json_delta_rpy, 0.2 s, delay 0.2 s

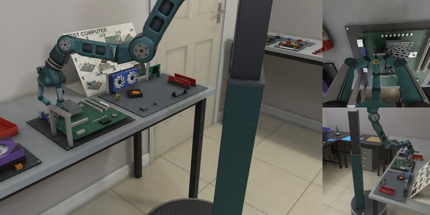R 553 96 63, 0 0 -100, -87 -49 0, 11, tips 0 -14 152, 11 6 152, -13 8 153. Base. Camera -83 1042 579, 21 -88 -43, -97 -25 2

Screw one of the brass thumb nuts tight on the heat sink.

{"arm": {"grip": 0.10}}
